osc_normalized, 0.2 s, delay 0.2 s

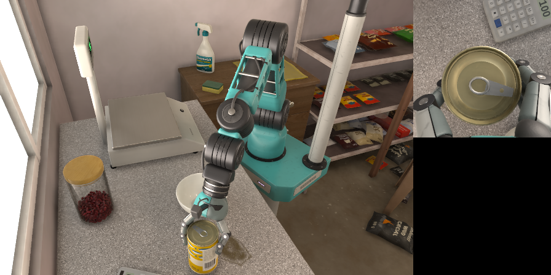R 539 246 91, 44 19 -87, 41 -91 1, 67, tips 0 -42 121, 19 34 123, 0 40 123, -19 38 123. Camera 814 589 732, -51 -61 -60, -77 64 0

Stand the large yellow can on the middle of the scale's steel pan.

[-0.061, -0.194, 0.203, 0.001, -0.001, -0.133, 0.01, 0.000, 0.000, 0.000, 0.000, 0.000, 0.000, 0.000, 0.000, 0.000, 0.000, 0.000, 0.000]
